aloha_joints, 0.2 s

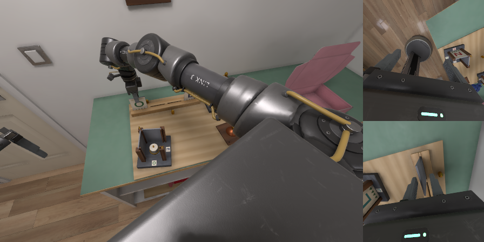R joints 91 -4 -137 28 -65 41 63, 695 -177 120, 0 0 -100, 93 -37 0, 32. L joints 135 30 -106 134 -67 33 -137, 375 185 361, -1 0 -100, 46 -89 0, 110. Torso joints 812. Base. Head -36 53. Camera 110 -44 659, 48 -35 -80, -59 -81 0
[2.355, 0.517, -1.856, 2.335, -1.172, 0.573, -2.399, 1.00, 1.589, -0.075, -2.388, 0.485, -1.132, 0.715, 1.093, 0.29, 0.812, 0.000, 0.000, 0.000, -0.630, 0.933]

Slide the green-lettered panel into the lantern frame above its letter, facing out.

[2.356, 0.517, -1.856, 2.336, -1.172, 0.573, -2.398, 1.00, 1.574, -0.074, -2.376, 0.484, -1.125, 0.687, 1.096, 0.00, 0.813, 0.000, 0.000, 0.000, -0.630, 0.933]
